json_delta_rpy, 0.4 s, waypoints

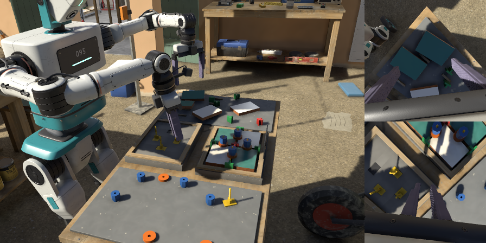R 539 -35 117, 12 12 -98, 70 -71 0, 24. L 376 411 126, 0 0 -100, 50 87 0, 128. Camera 969 -827 659, -40 78 -48, 90 44 -4

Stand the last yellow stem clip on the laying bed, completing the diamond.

{"right": {"position": {"x": 121.3, "y": -70.7, "z": -1.5}, "rotation": {"roll": 6.9, "pitch": -7.3, "yaw": -20.6}}, "left": {"position": {"x": -0.2, "y": 0.0, "z": 0.1}}}
